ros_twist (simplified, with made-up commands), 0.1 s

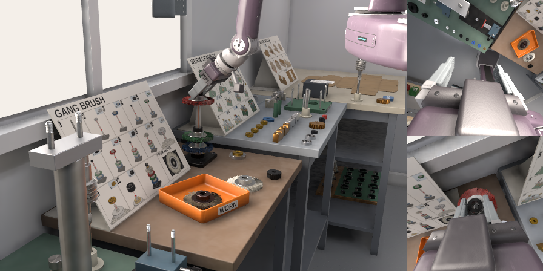R 515 -420 225, 63 -32 -71, -46 -89 0, 37. L 467 318 489, 0 0 -100, 0 -100 0, 94. Base. Camera 357 935 497, 10 -95 -29, -99 -11 1

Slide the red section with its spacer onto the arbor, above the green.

right_twist: {linear: {x: 0.001, y: -0.001, z: -0.054}, angular: {x: 0.00, y: 0.00, z: 0.00}}
right_gripper: {position: 0.026}
left_twist: {linear: {x: 0.000, y: 0.000, z: 0.000}, angular: {x: 0.00, y: 0.00, z: 0.00}}
left_gripper: {position: 0.094}
cmd_vel: {linear: {x: 0.000, y: 0.000}, angular: {z: 0.00}}
